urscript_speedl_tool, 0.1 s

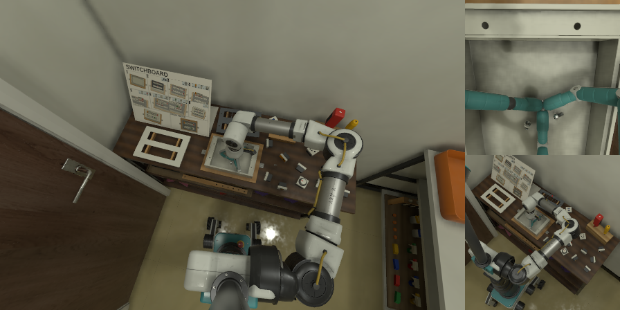R 8 959 333, 0 100 0, -69 0 -72, 3, tips 0 -7 166, 7 4 167, -8 5 167. Base. Camera 954, 0 93 36, 100 0 0

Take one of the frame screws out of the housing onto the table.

speedl(in_tool([0.004, -0.003, -0.050, 0.00, 0.00, 0.00]), a=5)
rq_move(255)
set_thumb([0.000, 0.000, 0.000])
set_index([0.000, 0.000, 0.000])
set_middle([0.000, 0.000, 0.000])
set_base([0.000, 0.000, 0.00])
